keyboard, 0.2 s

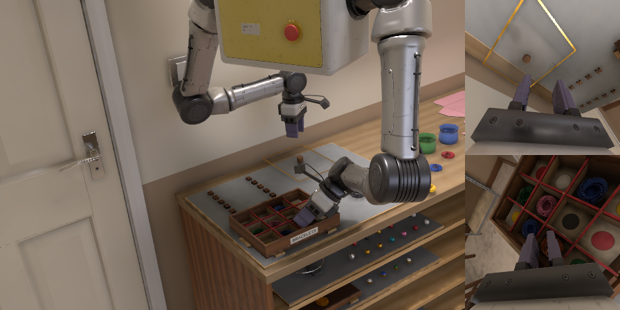R 101 811 1257, -71 70 -2, 24 28 93, 18. L 127 715 1637, 0 100 0, -45 0 -89, 40. Base. Camera 864, -5 43 90, 99 11 0

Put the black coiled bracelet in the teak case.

R> d5 r36 w5
